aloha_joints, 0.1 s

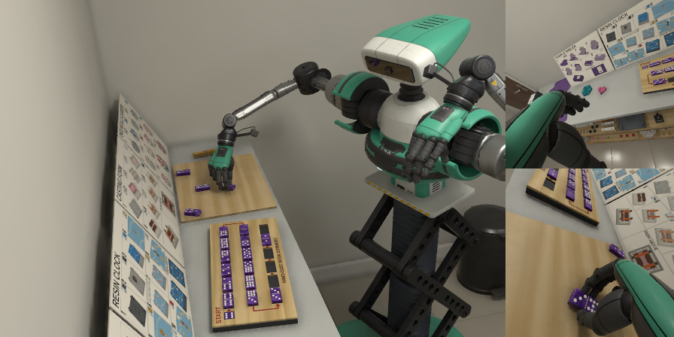R joints 90 103 -104 95 126 -48 -64, 377 -504 25, 1 3 -100, 80 60 3, 23, tips 15 27 125, 24 65 126, 6 65 126, -10 40 66, -21 39 59. L joints 115 83 -54 119 97 -107 37, 340 332 419, 3 -1 -100, -100 -1 -3, 96, tips 15 12 123, 21 -106 124, 4 -106 125, -13 -107 122, -28 -104 102. Torso joints 288. Base. Camera 1195 1042 992, -46 -76 -46, -84 54 -7
[2.006, 1.454, -0.935, 2.081, 1.695, -1.866, 0.644, 1.00, 0.015, 0.012, 0.123, 0.021, -0.106, 0.124, 0.004, -0.106, 0.125, -0.013, -0.107, 0.122, -0.028, -0.104, 0.102, 1.563, 1.790, -1.816, 1.652, 2.203, -0.845, -1.110, 0.24, 0.015, 0.027, 0.125, 0.024, 0.065, 0.126, 0.006, 0.065, 0.126, -0.010, 0.040, 0.066, -0.021, 0.039, 0.059, 0.288, 0.000, 0.000, 0.000]

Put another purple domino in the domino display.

[2.006, 1.455, -0.934, 2.081, 1.696, -1.866, 0.644, 1.00, 0.015, 0.012, 0.123, 0.021, -0.106, 0.124, 0.004, -0.106, 0.125, -0.013, -0.107, 0.122, -0.028, -0.104, 0.102, 1.564, 1.793, -1.810, 1.655, 2.199, -0.850, -1.105, 0.06, 0.017, 0.051, 0.116, 0.022, 0.054, 0.122, 0.006, 0.054, 0.121, -0.010, 0.040, 0.063, -0.021, 0.039, 0.056, 0.288, 0.000, 0.000, 0.000]
